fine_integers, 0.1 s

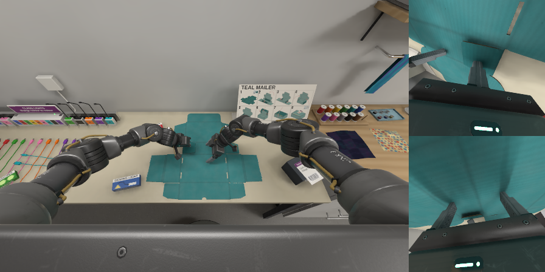R 544 -21 18, 0 50 -86, -100 -1 0, 100. L 587 91 26, 32 -41 -86, 14 91 -38, 0. Base. Head 0 55. Camera 119 -1 786, 57 0 -82, 0 -100 0
54421,-2121,1807,-19328,19170,5226,9974,58705,9101,2628,1034,27290,-5778,0,0,0,0,6,9608

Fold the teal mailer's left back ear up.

54396,-2117,964,-19361,19225,5184,10000,58827,9099,2432,1021,27350,-5791,0,-3,0,4,11,9604
